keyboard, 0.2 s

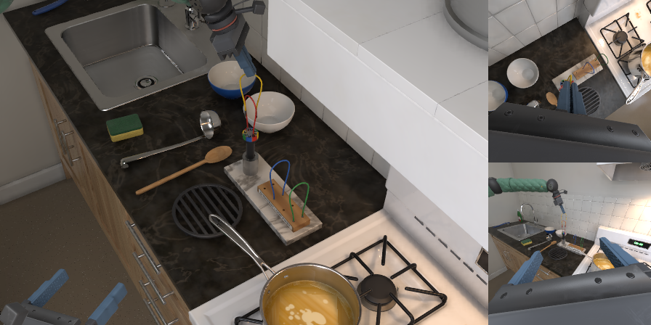R -243 792 521, 45 10 89, 87 -28 -41, 110. L 8 846 1142, 43 90 -9, -22 0 -98, 2. Camera 1192, 0 71 70, 100 1 0

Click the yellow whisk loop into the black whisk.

L> f27 x2
